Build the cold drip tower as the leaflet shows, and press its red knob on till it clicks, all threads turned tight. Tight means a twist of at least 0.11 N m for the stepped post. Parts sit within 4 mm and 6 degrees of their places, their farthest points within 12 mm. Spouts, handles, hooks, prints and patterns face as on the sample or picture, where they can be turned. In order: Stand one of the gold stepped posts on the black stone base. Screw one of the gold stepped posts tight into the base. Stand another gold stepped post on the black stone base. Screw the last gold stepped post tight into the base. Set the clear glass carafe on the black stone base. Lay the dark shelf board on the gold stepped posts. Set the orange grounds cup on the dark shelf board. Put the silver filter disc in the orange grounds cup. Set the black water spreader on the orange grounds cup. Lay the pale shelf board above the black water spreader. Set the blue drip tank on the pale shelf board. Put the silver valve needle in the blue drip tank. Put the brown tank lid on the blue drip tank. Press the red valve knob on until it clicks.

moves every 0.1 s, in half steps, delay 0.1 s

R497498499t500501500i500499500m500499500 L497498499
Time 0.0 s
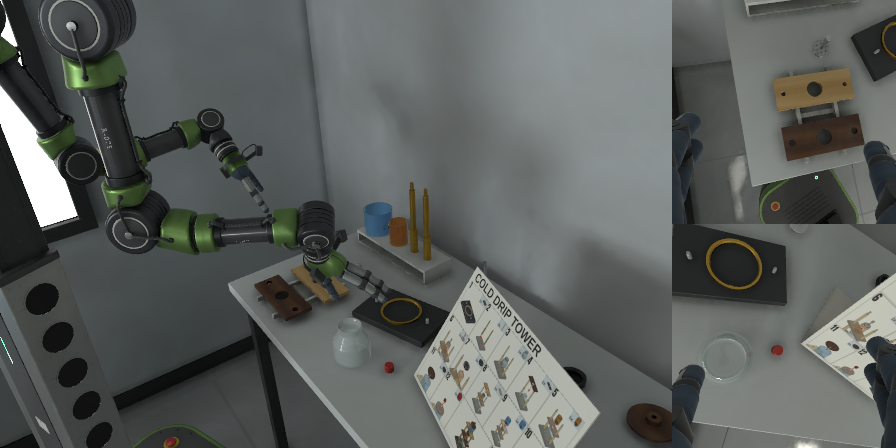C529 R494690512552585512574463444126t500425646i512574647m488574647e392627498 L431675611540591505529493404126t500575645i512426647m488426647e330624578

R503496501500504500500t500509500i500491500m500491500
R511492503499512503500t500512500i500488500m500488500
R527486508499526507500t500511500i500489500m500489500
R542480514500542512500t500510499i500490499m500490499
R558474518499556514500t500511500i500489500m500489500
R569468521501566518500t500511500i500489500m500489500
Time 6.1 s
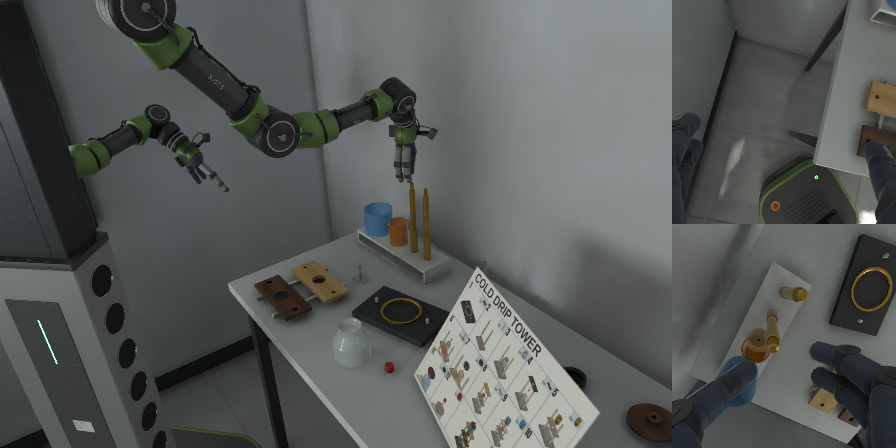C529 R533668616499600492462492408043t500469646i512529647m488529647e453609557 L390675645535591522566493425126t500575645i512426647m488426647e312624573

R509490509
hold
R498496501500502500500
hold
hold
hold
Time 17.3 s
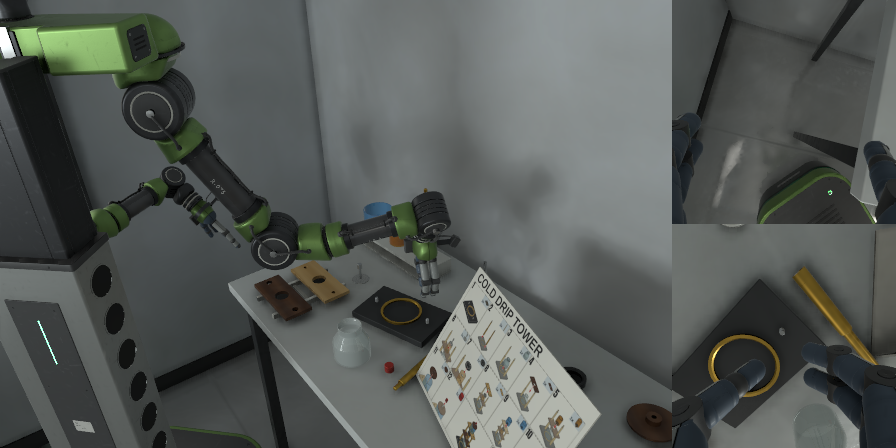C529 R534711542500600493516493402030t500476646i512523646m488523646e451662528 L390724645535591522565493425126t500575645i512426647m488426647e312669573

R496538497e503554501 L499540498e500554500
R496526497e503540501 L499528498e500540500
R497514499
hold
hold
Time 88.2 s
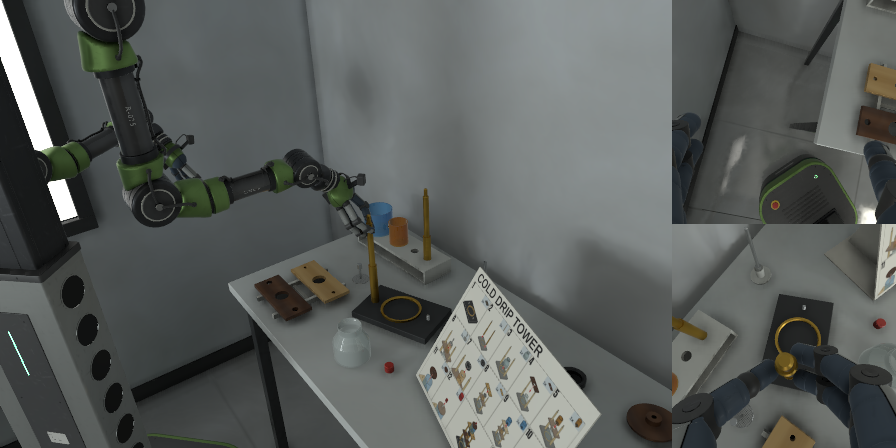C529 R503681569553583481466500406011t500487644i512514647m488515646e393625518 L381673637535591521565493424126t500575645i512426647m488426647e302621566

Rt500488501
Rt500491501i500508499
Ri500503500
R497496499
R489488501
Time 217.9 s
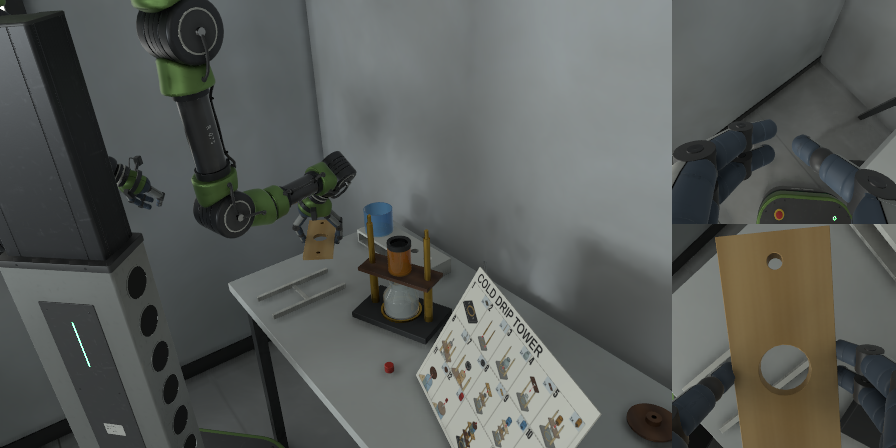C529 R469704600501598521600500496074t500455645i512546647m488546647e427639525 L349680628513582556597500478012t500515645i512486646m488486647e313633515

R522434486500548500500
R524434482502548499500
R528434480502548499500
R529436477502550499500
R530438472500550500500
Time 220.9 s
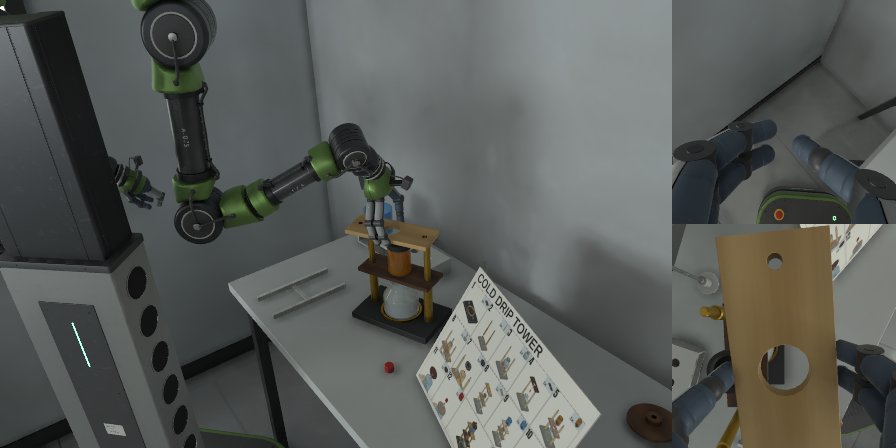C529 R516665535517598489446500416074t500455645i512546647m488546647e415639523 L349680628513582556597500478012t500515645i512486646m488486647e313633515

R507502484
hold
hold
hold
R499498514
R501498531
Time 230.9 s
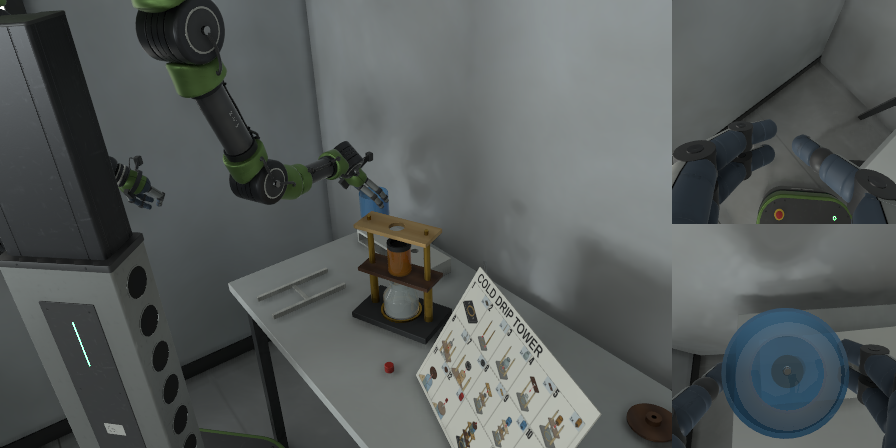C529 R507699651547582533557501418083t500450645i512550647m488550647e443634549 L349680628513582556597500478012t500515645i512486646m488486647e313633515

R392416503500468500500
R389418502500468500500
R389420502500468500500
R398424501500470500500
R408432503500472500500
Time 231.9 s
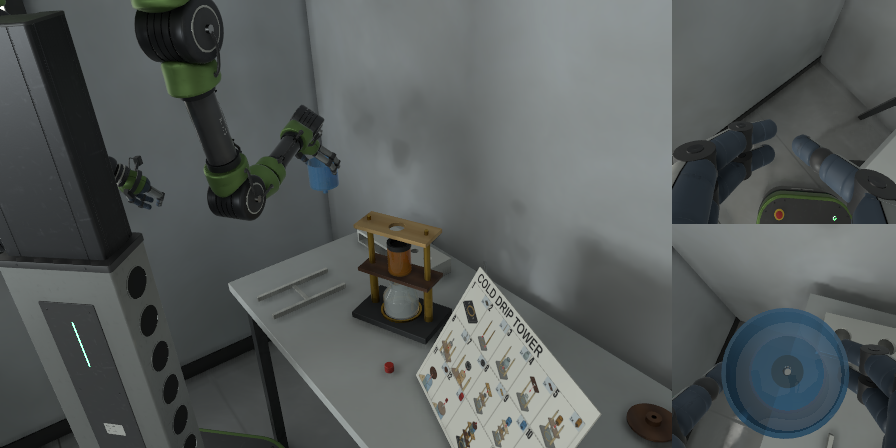C529 R471672653532582547582500443083t500450645i512550647m488550647e432638539 L349680628513582556597500478012t500515645i512486646m488486647e313633515

hold
hold
hold
B499498499
B497493498
B495485495
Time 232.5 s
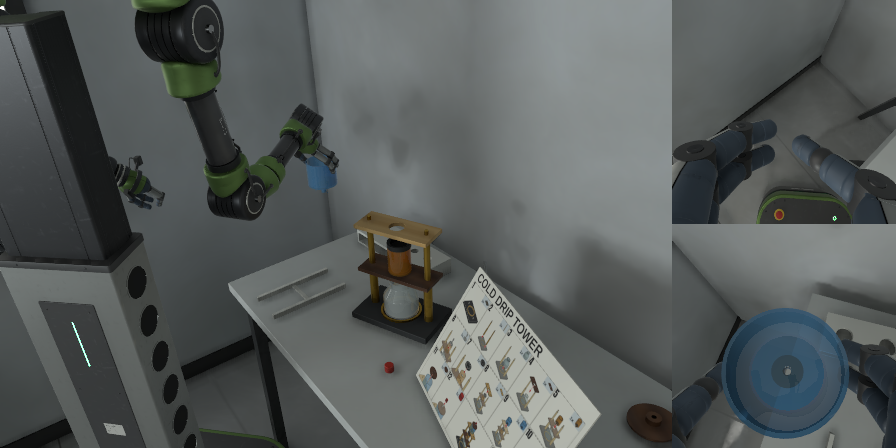C529 R471672653532582547583500444083t500450645i512550647m488550647e432638538 L349680628513582556597500478012t500515645i512486646m488486647e313633515

B492476493
B488468490
B485461488
B483455485
B481450484
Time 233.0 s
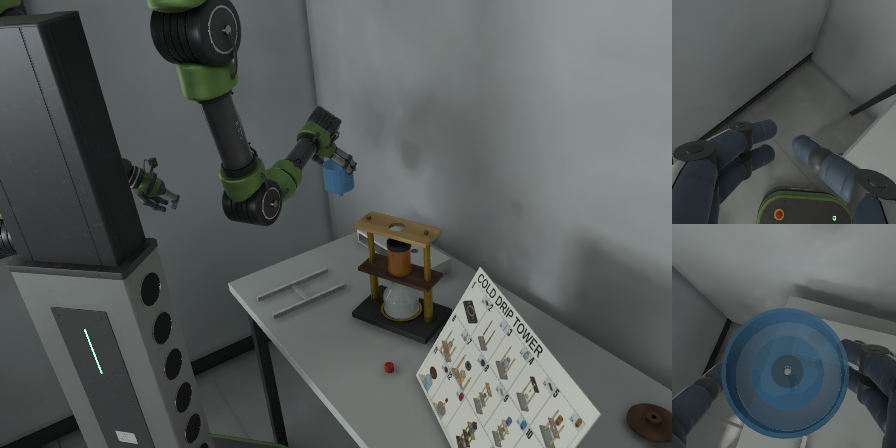C529 R486672642533582546581500441083t500450645i512550647m488550647e445638529 L364680621515582556597500475012t500515645i512486646m488486647e325633508

B479445482
R501498497 B477440481
B476436479
B475434479
B474433478
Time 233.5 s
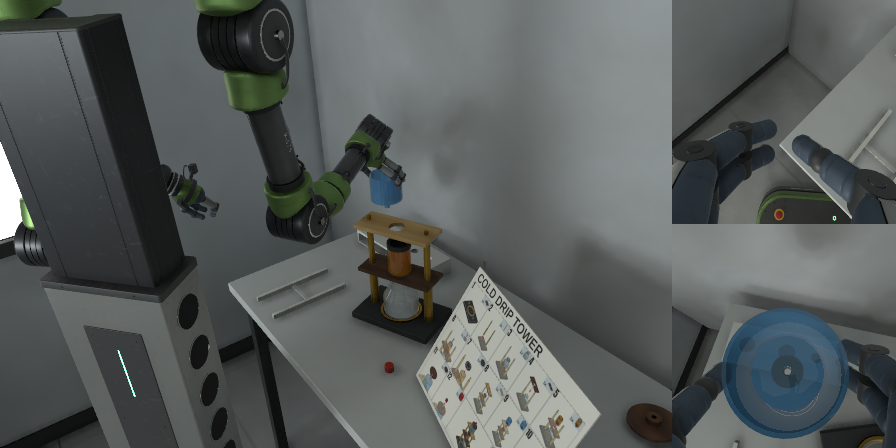C529 R521672616536582544577500436083t500450645i512550647m488550647e471638505 L397680603518582555595500468012t500515645i512486646m488486647e351633493

B473432478
B473432478
B474433479
B475436479
B477439480
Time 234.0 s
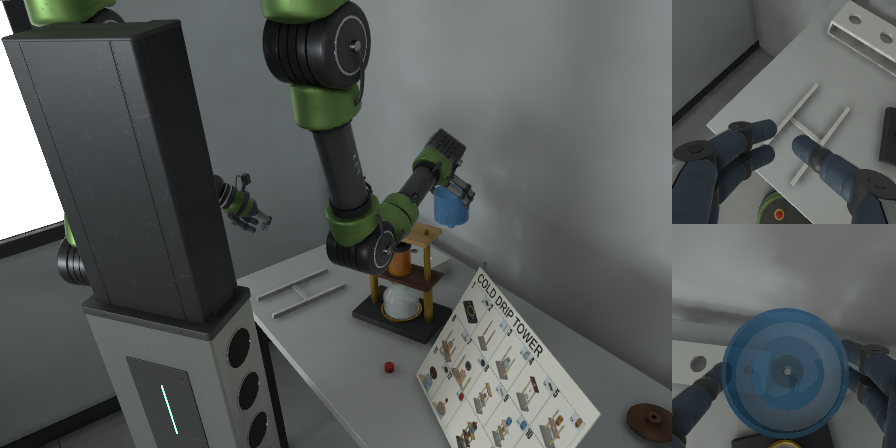C529 R560672580539582541571501430083t500450645i512550647m488550647e501638475 L436680578522582553592500461012t500515645i512486646m488486647e380633473

B479443481
B481448483
B482454485
B485461488
B488467490
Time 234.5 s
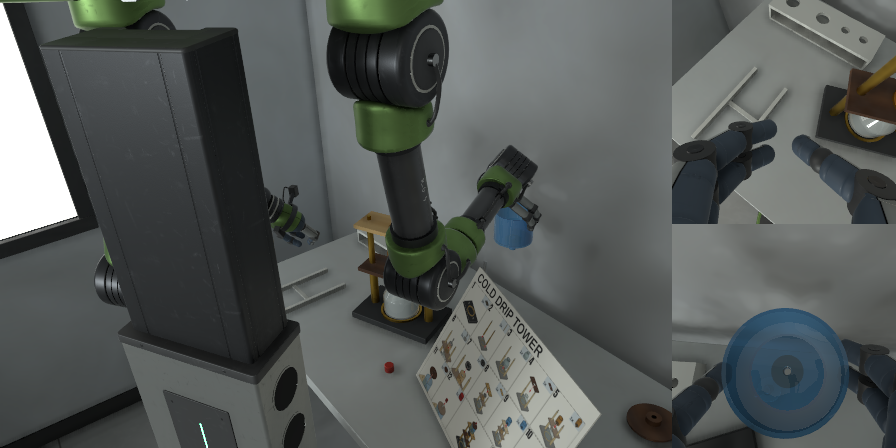C529 R588672552542582538567501426083t500450645i512550647m488550647e524638449 L463680557525582552590500455012t500515645i512486646m488486647e403633454

B491475492
B493483494
B496491497
hold
hold
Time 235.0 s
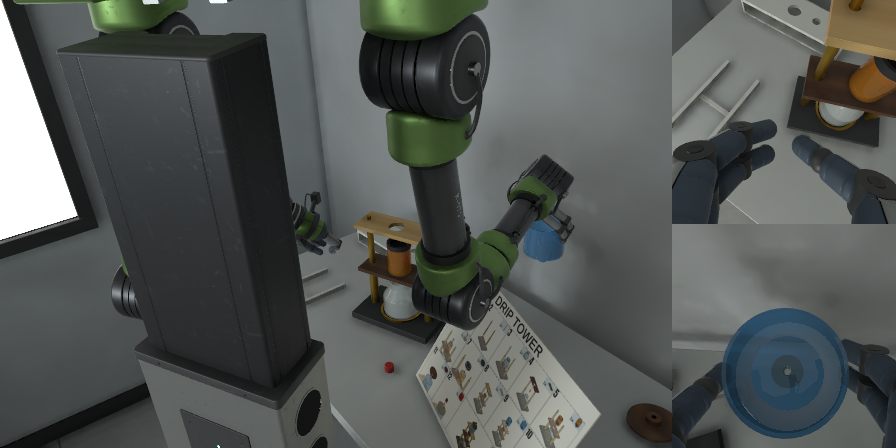C529 R601672537543582537565501424083t500450645i512550647m488550647e533638437 L477680545527582551588500453012t500515645i512486646m488486647e412633446

hold
hold
hold
hold
R488492502500494500500
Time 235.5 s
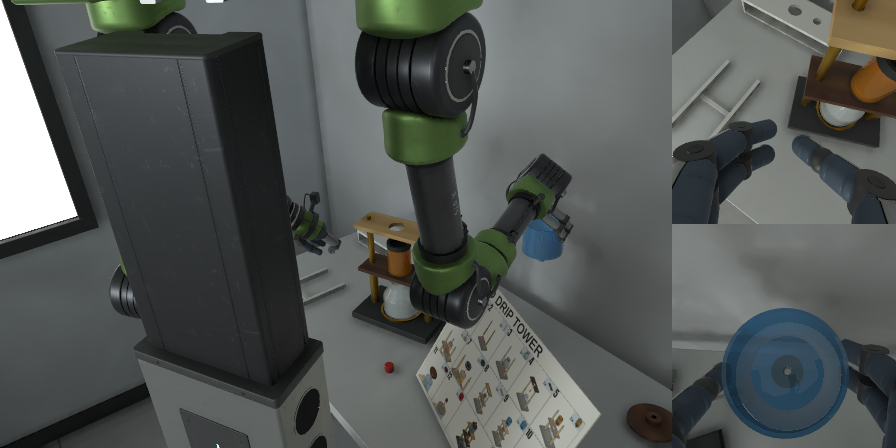C529 R600672537543582537565500424083t500450645i512550647m488550647e533638437 L477680546527582551588500453012t500515645i512486646m488486647e412633446

R471484509500488500500
R447472520500478500500
R426464527500470500500
R409456534500460500500
R399450537500456500500
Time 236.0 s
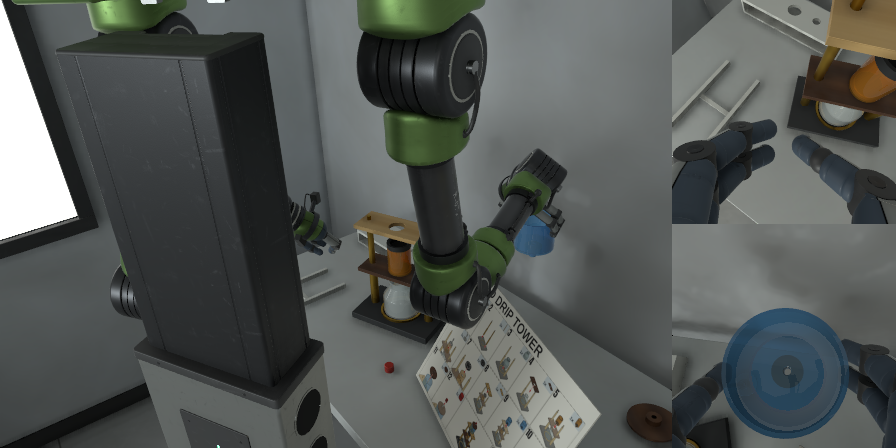C529 R594669540539582541572500430083t500450645i512550647m488550647e532638438 L477680546527582551588500453012t500515645i512486646m488486647e412633446

R394446540500454500500
R392446541500452500500
R392448541500452500500
R394448540500452500500
R394446540501452502500
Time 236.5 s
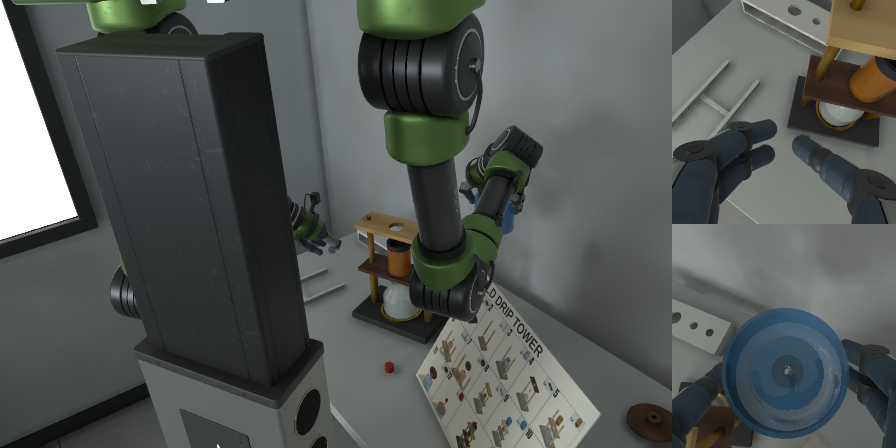C529 R575660548527582550588500453083t500450645i512550647m488550647e532637441 L477680546527582551588500453012t500515645i512486646m488486647e412633446

R392448541501454502500
R386454538501460502500
R380464532500468500500
R381476524
R391488517
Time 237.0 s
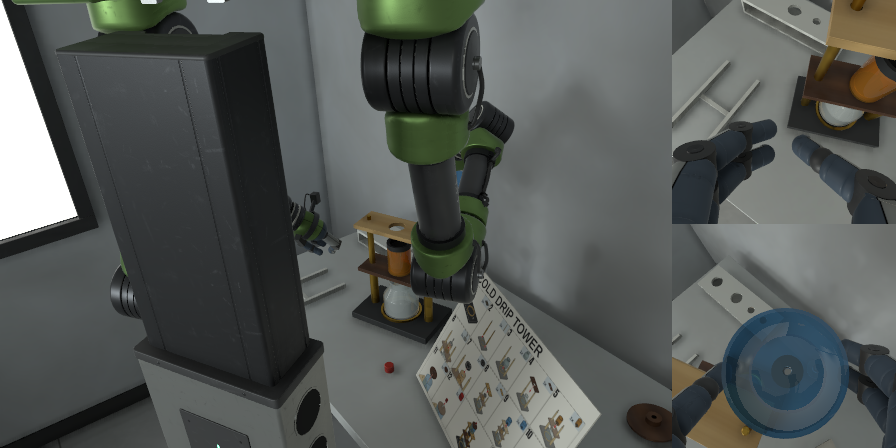C529 R553650557510582556599500483083t500450645i512550647m488550647e532636449 L477680546527582551588500453012t500515645i512486646m488486647e412633446

R412494510
R437498505
R464498501
R484498500
hold
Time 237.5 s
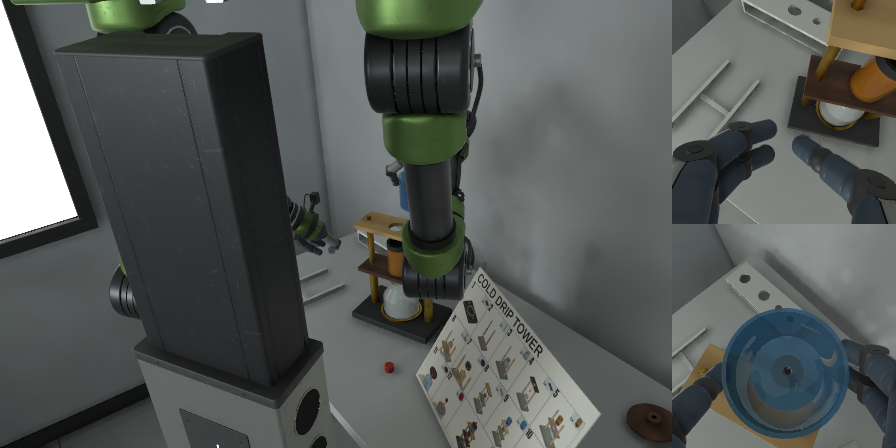C529 R533648560506582556599500489083t500450645i512550647m488550647e528636450 L476680546527582551588500453012t500515645i512486646m488486647e412633446

hold
hold
R485500490
R468500483
R446502473500498500500
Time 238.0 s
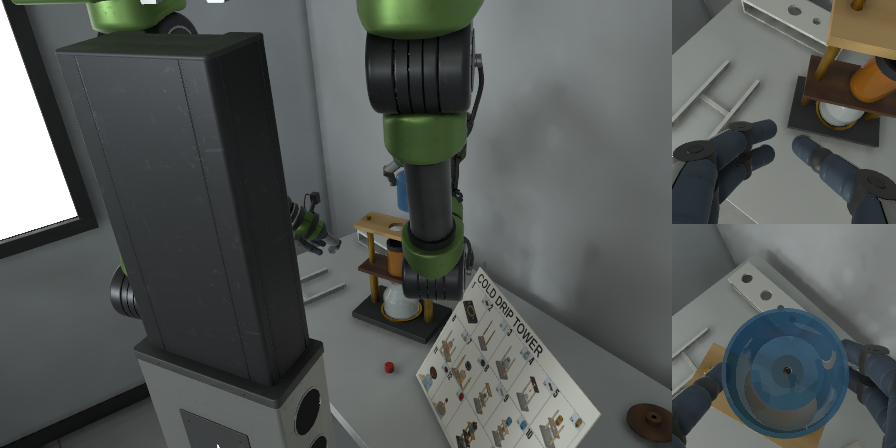C529 R532648560506582557599500489083t500450645i512550647m488550647e528636449 L477680546527582551588500453012t500515645i512486646m488486647e412633446

R434504468
R440508469
R452508476
R472512483
R486514492
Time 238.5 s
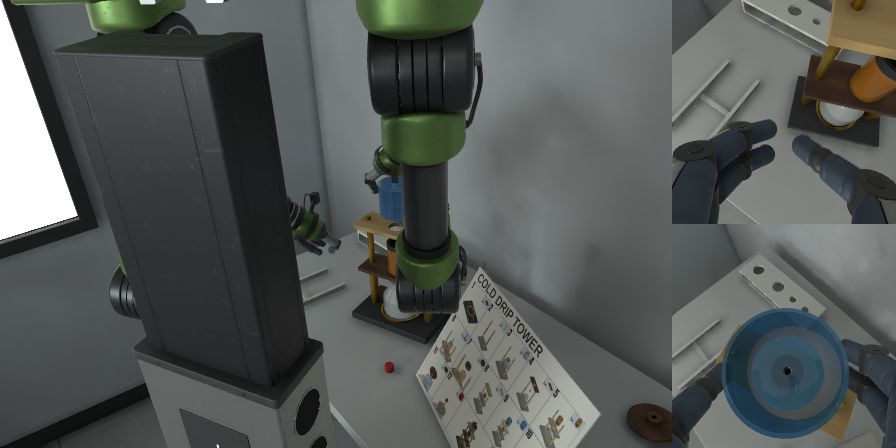C529 R520650555506582557599500490083t500450645i512550647m488550647e525638443 L476680546527582551588500453012t500515645i512486646m488486647e412633446

R495514496
R499514498
R498518496
R498524496
R498528496
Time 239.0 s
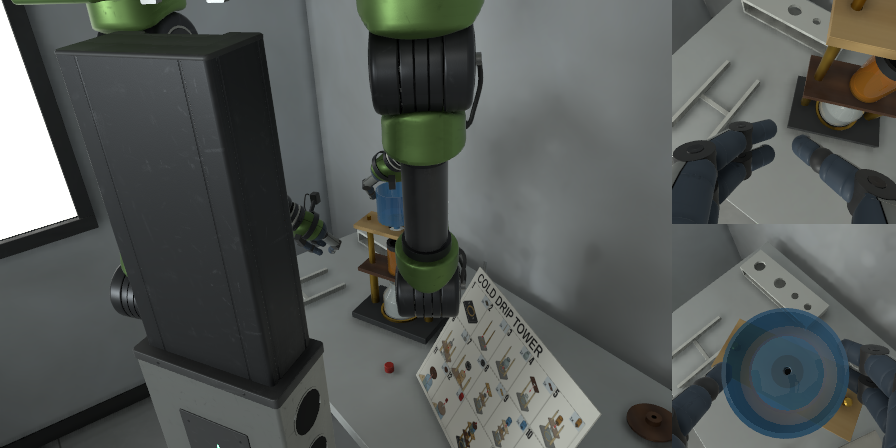C529 R520653555506582556599500490083t500450645i512550647m488550647e524638441 L477680546527582551588500453012t500515645i512486646m488486647e412633446

R501530497
R501526497
R501518497
R499510498
hold
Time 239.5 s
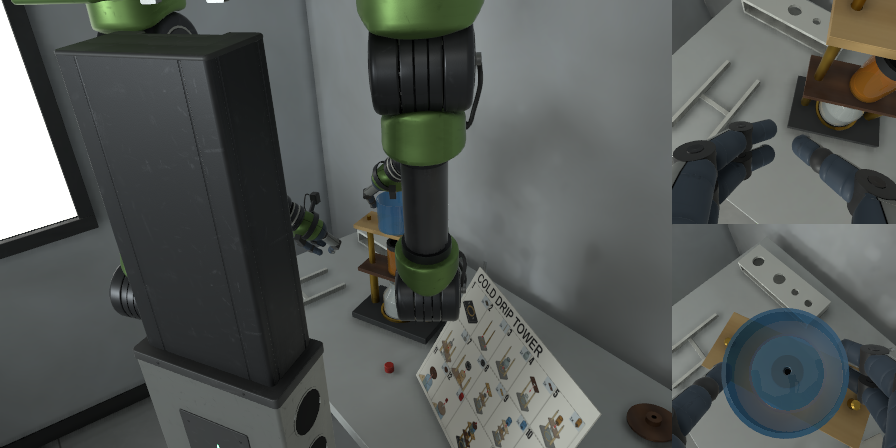C529 R520658555506582557599500490083t500450645i512550647m488550647e524638439 L477680546527582551588500453012t500515645i512486646m488486647e412633446

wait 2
Rt500509500i500492500m500492500
Rt500501500i500500501m500500501
Rt500498500i500502500m500502500
Rt500497500i500503500m500503500
Rt500496500i500503500m500503500
Rt500492500i500507500m500507500
Ri500506500m500506500
Rt500496500
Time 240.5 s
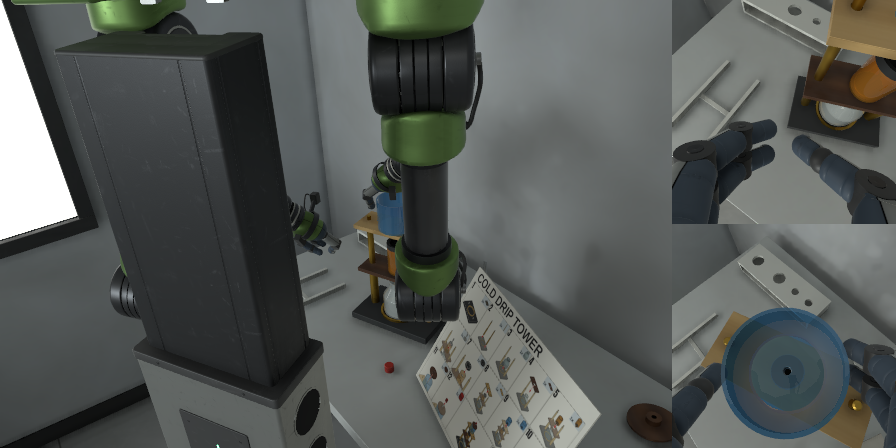C529 R519659555506582556599500490096t500443645i512556647m488556647e524638439 L477680546527582551588500453012t500515645i512486646m488486647e412634446

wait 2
R501492493
R499482482
R500462468500502500500t500509501i500493500m500492500
R507444455500504500500t500513501i500489500m500489500
R532434455500512500500t500512500i500489500m500489500
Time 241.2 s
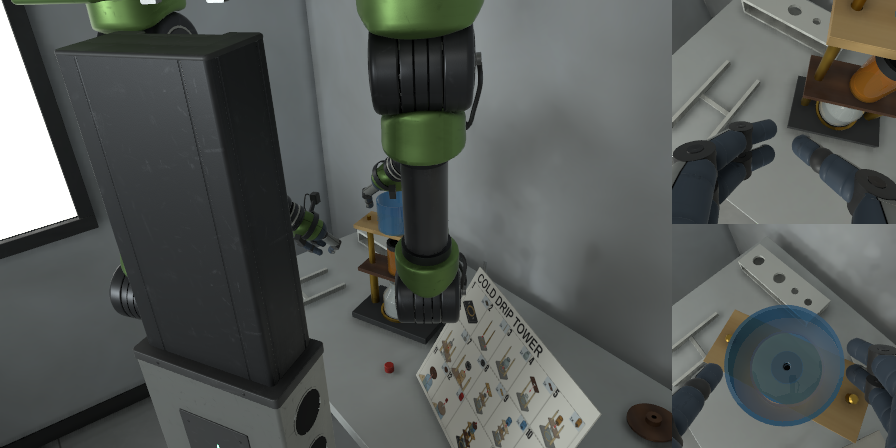C529 R519658553506582556599500490101t500441645i512558647m488558647e524639438 L477680546527582551588500453012t500515645i512486646m488486647e412633446

R572442465500522500500t500511500i500489500m500489500
R608464484497530499500t500511500i500489500m500489500
R628490500496536500500t500512500i500489500m500488500
R629520511494538501500t500511500i500488500m500488500
R624550518492538502500t500501500i500499500m500499500
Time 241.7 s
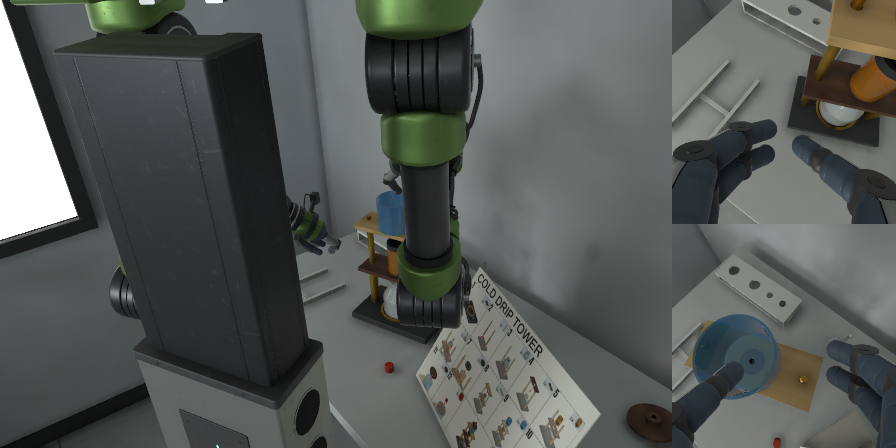C529 R534647547514583554597500475063t500460646i512541647m488540647e525639437 L476680546527582551588500453012t500515645i512486646m488486647e412633446

R610574522489536501500t500506499i500495499m500496499
R598592524486536503500t500504500i500496500m500496500
R582606525482536508500
R570616528478536510500t500501500i500499500m500499500
R561624528475534514500t500507498i500495499m500495499
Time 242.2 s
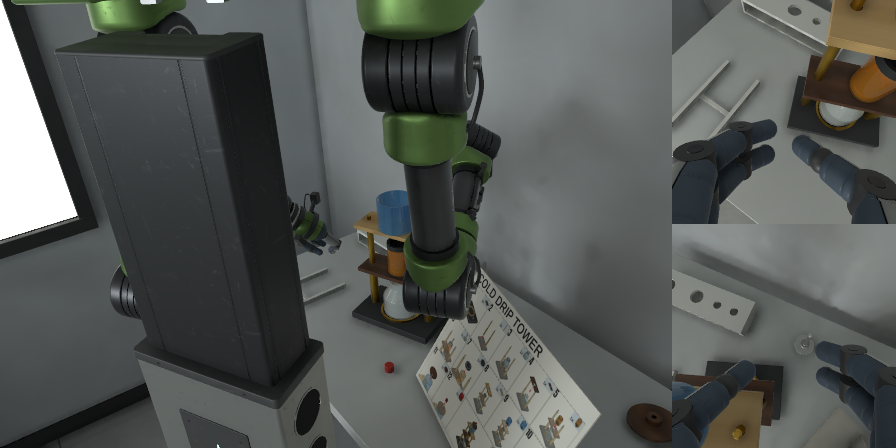C529 R557662551524588542587500451047t500469646i512533647m488533647e529638442 L477680546527582551588500453012t500515645i512486646m488486647e412633446

R554626527475532516500t500500499i500498500m500498500
R551622527474532519500t500499500i500498500
R546614525475528521500
R539594522478524519500
R529570516484518516500
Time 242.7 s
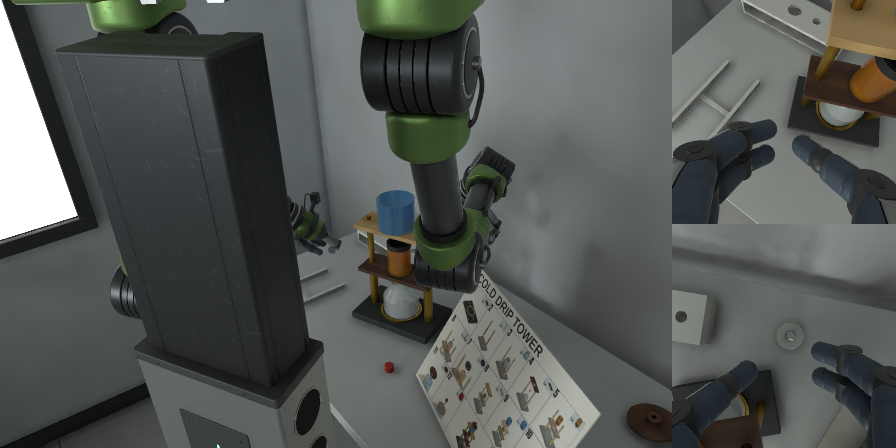C529 R568688557520596520574499433044t500469645i512530647m488530647e536634455 L477680546527582551588500453012t500515645i512486646m488486647e412633446

R519544510490512510500
R509522504
hold
hold
hold
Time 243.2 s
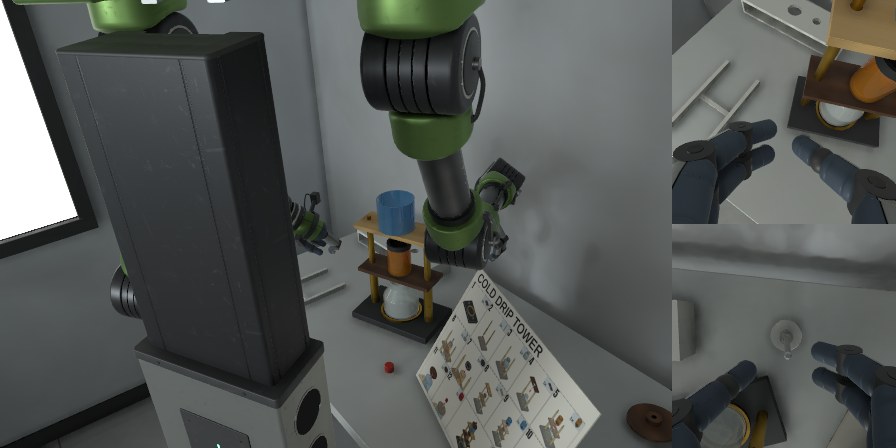C529 R573698559514598511568499427045t500469645i512530647m488530647e540630463 L477680546527582551588500453012t500515645i512486646m488486647e412633446

hold
R497514495
R495528491499502498500t500504500i500496500m500496500
R494544489t500511500i500489500m500489500
R495550491t500504499i500497499m500497499
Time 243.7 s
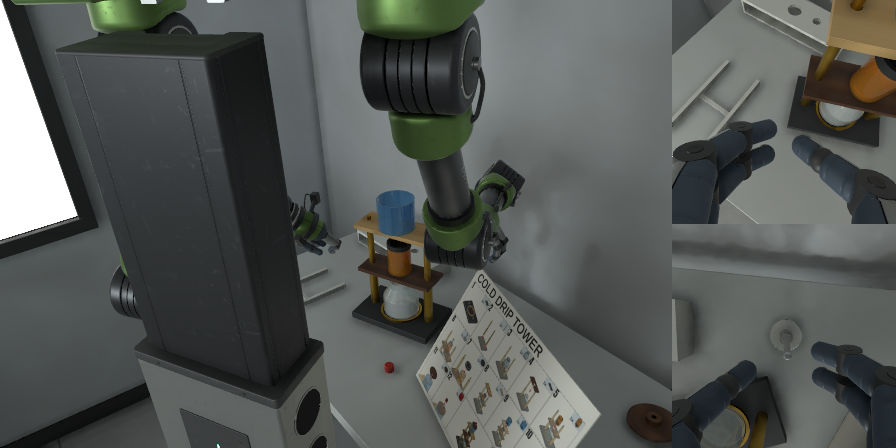C529 R572699559514598511568499427044t500469645i512530647m488530647e540630462 L477680546527582551588500453012t500515645i512486646m488486647e412633446

R497546495t500502500i500498500m500498500
R498536496t500501500i500499500m500499500
R499522498t500508498i500494499m500493499
Rt500502500i500498500m500497500
Rt500501500i500499500m500499500
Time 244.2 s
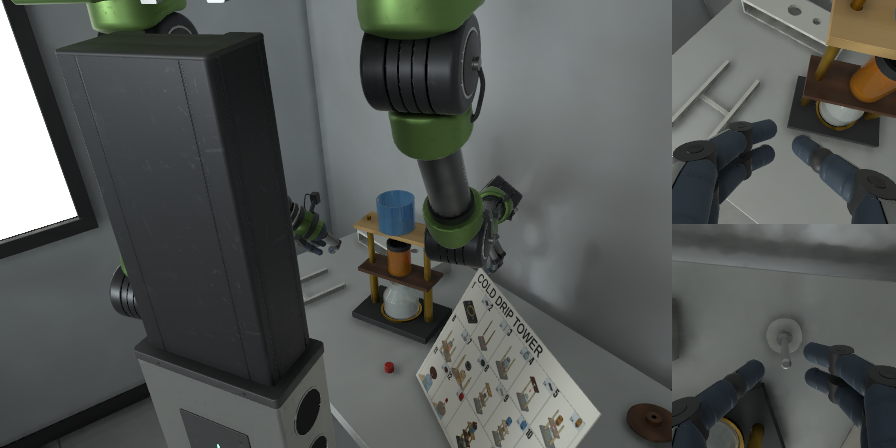C529 R572708558514598510567498426030t500477645i512523646m488523646e541629464 L477680546527582551588500453012t500515645i512486646m488486647e412633446

Rt500504499i500496499m500497499
Rt500501501i500498501m500498501
Rt500503500i500498500m500497500
Rt500508497i500494498m500493498
Rt500504500i500496500m500495500
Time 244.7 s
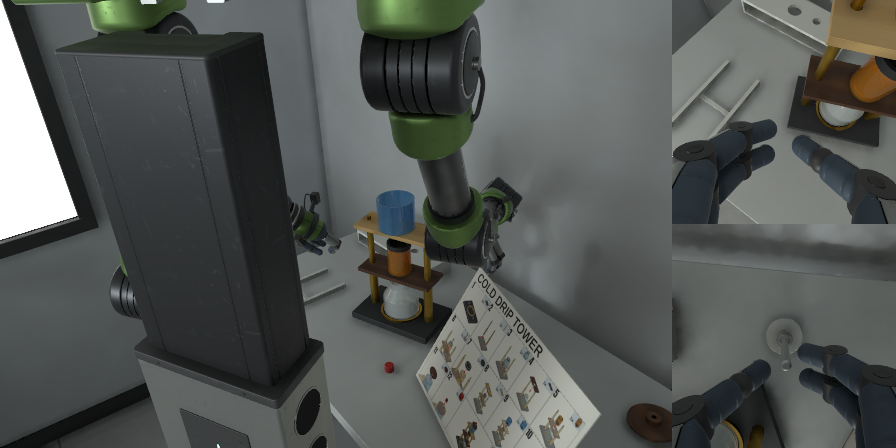C529 R572709558514598510567498426022t500481645i512520646m488519646e541629464 L477680546527582551588500453012t500515645i512486646m488486647e412633446

Rt500502501
Rt500500502i500499501m500498501
Rt500502502i500497501m500496501
Rt500504500i500496500m500496500
Rt500504500i500496500m500495500
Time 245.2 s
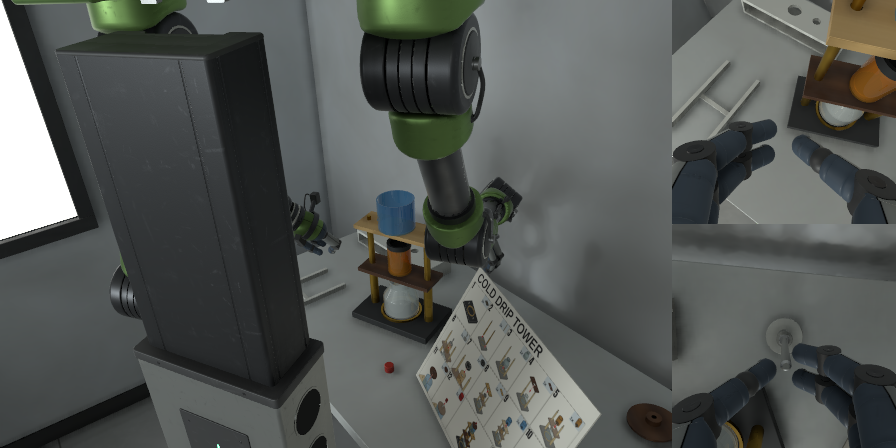C529 R572709558514598510567498426011t500486646i512515646m488513647e541629464 L477680546527582551588500453012t500515645i512486646m488486647e412633446

Rt500505500i500495500m500495500
Rt500505500i500496500m500495500
Rt500505500i500496500m500495500
Rt500501500i500499500m500498500
Rt500505497i500495498m500497498
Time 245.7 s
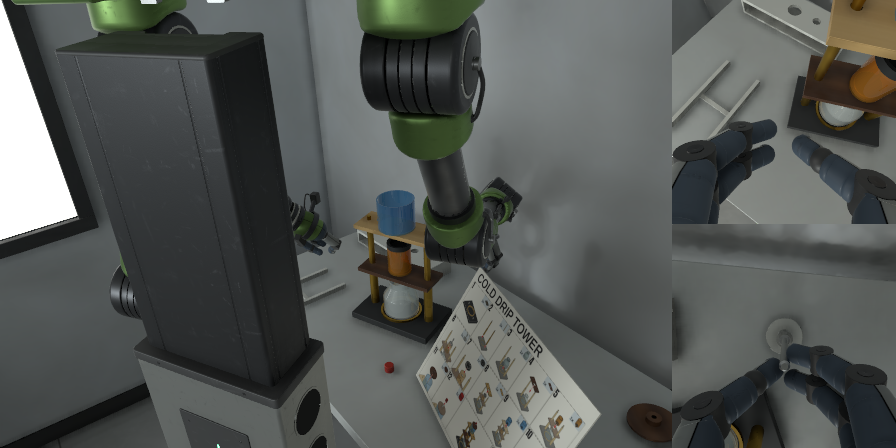C529 R572709558514598510567498426000t500491646i512511647m488506647e541629464 L477680546527582551588500453012t500515645i512486646m488486647e412633446

Rt500509495i500491496m500494497
Rt500512494i500489495m500492496
Rt500510495m500494497
hold
Ri500489495m500495498
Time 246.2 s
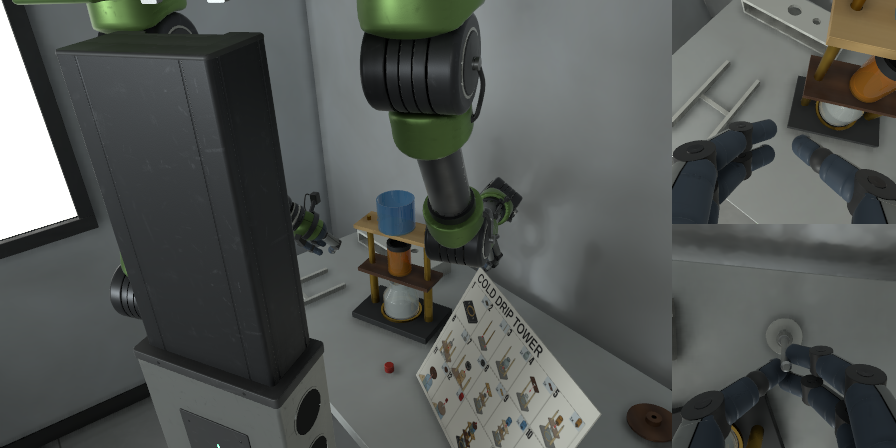C529 R572709558514598510567498426000t500494644i512510646m488502644e541629464 L477680546527582551588500453012t500515645i512486646m488486647e412633446

Rt500509496
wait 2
R499484498
R499470498
R499452498
R499436498
R493416499
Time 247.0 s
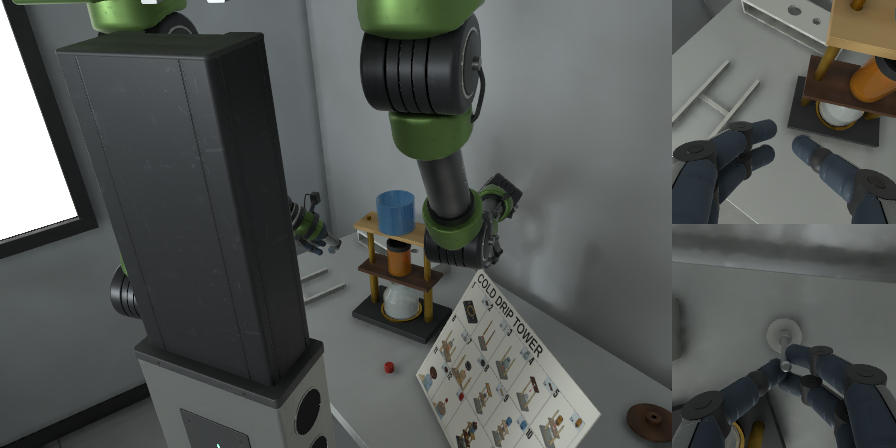C529 R572705558514598510567498426000t500494644i512510646m488501645e540630463 L477680546527582551588500453012t500515645i512486646m488486647e412633446

R487398501500502500500
R477382499500504500500
R467370498500506500500
R460362497500506500500
R454360496500506500500
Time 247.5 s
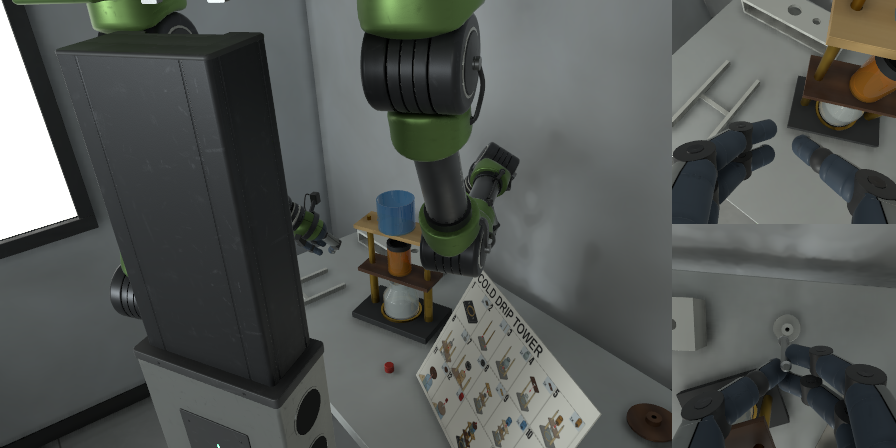C529 R569685558515598510566498425000t500494644i512510646m488501645e538631460 L477680546527582551588500453012t500515645i512486646m488486647e412633446

R451362497500506500500
R448364497500506500500
R443366497500506500500
R441366496500506500500
R434370495499506498500
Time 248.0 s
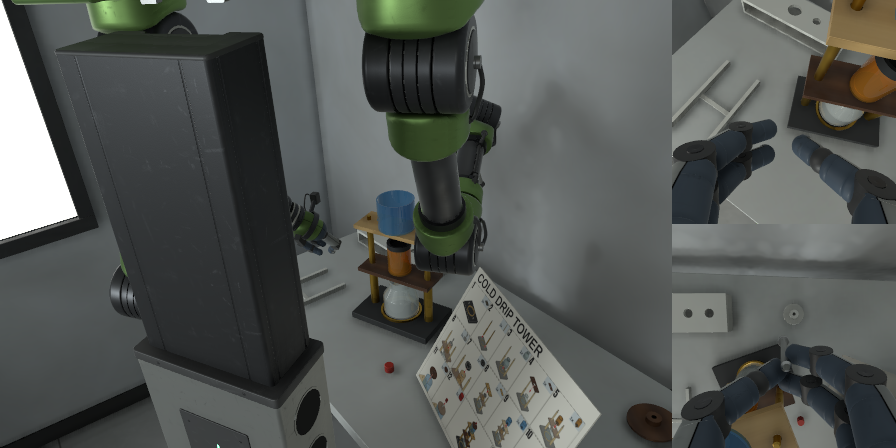C529 R560660558515598510563498423000t500494644i512510646m488501645e535631461 L477680546527582551588500453012t500515645i512486646m488486647e412633446

R429372496497506499500i500488495
R420378496498508501500
R413384495
R400396493500506500500
R390410490500506500500
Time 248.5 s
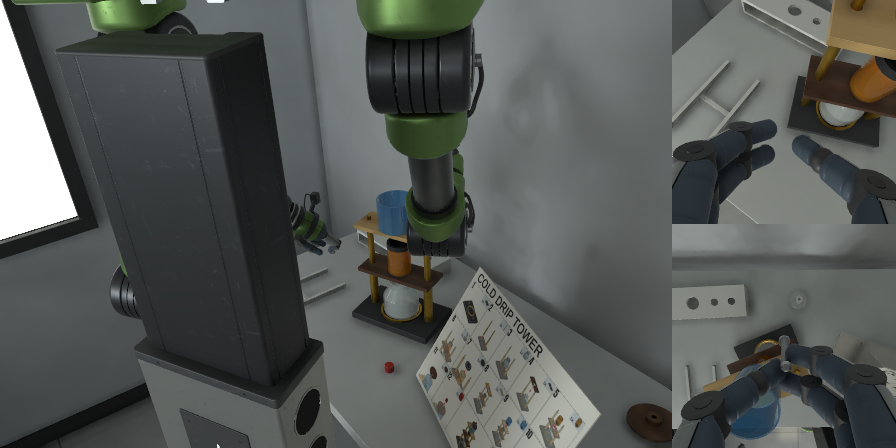C529 R544632557516598509559498419000t500494644i512510646m488501645e532627470 L477680546527582551588500453012t500515645i512486646m488486647e412633446

R377434488500506500500
R375466484500506500500
R403512485
R439554488500504500500
R476584493t500508497
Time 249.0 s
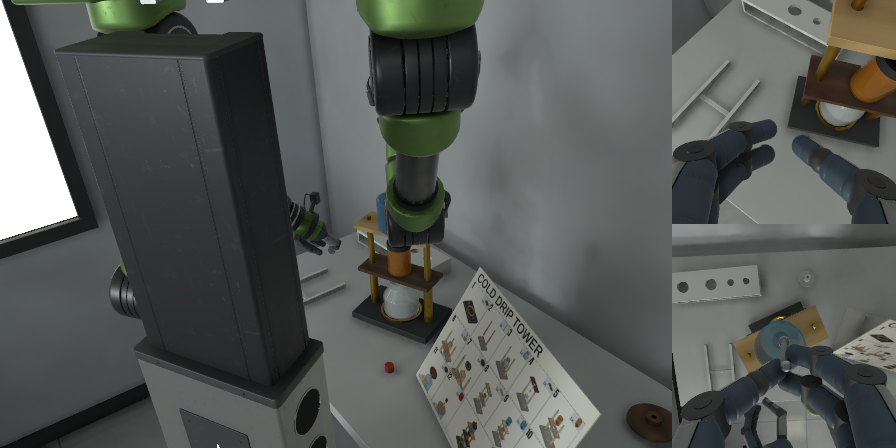C529 R521620556517598508556497417000t500494644i512510646m488501645e522625475 L476680546527582551588500453012t500515645i512486646m488486647e412633446

R493592495
R501580497500500500500
R501564497
R501548497
R499536498
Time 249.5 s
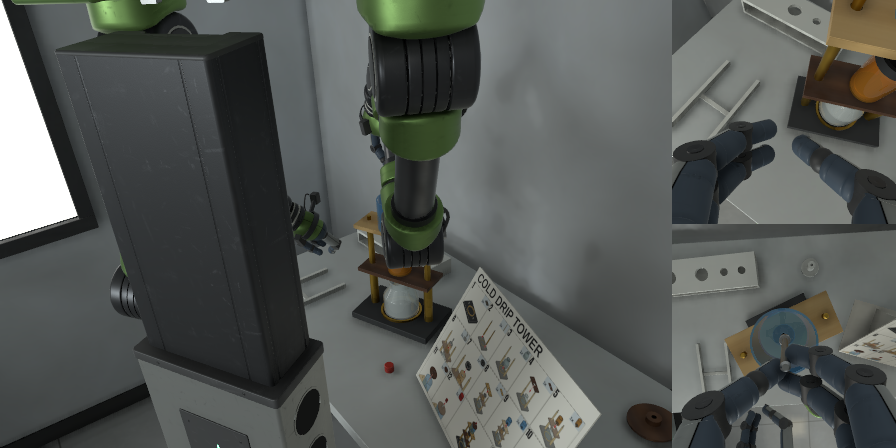C529 R518636555517598508555497417000t500493645i512510646m488501645e521630465 L477680546527582551588500453012t500515645i512486646m488486647e412633446

R501522497
Rt500509496i500487494
R501502497
hold
hold
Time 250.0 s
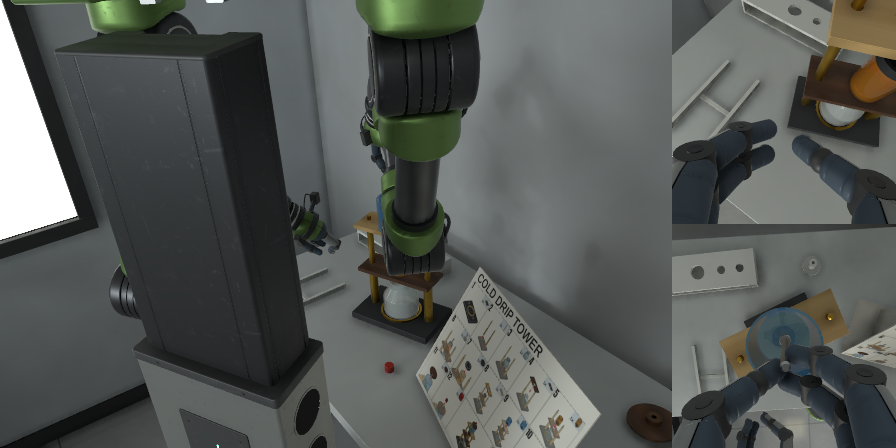C529 R518641555517598508555497417000t500493645i512510646m488501645e521631463 L476680546527582551588500453012t500515645i512486646m488486647e412633446

R498500496
R496500497
R496502497
R496504497
R496506497
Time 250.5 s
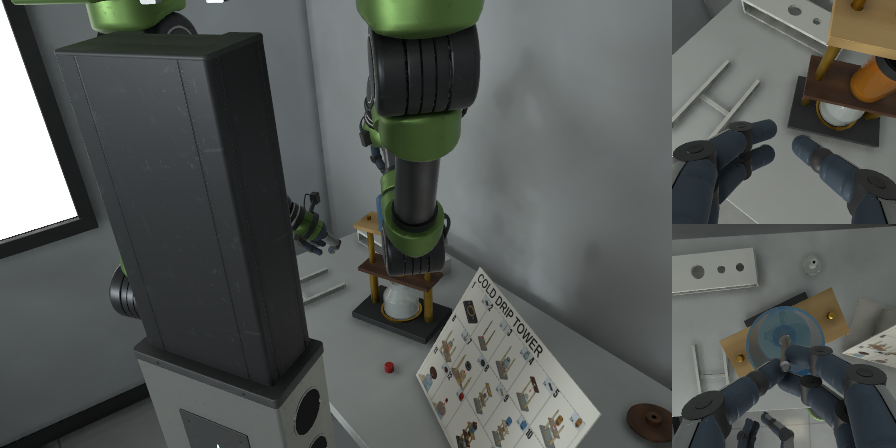C529 R518642555517598508555497417000t500493645i512510646m488501645e521631463 L476680546527582551588500453012t500515645i512486646m488486647e412633446

R499506498
R499506498
R501508497
R503512496501500502500
R504518495502500504500
